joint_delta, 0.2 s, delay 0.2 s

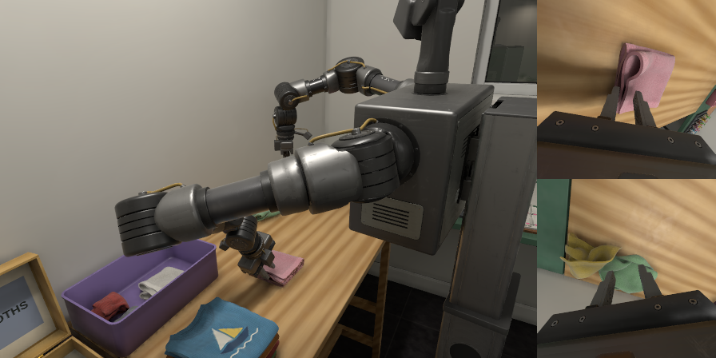R joints 104 24 -118 76 -71 18 102, 615 -259 186, 0 0 -100, -65 76 0, 41. L joints 75 44 -110 122 -38 -17 -21, 392 142 40, 5 -49 -87, 7 -86 50, 26. Torso joints 752. Base. Camera -161 784 662, 59 -71 -37, -78 -63 -4

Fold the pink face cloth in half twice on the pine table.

L562478477528424492584507
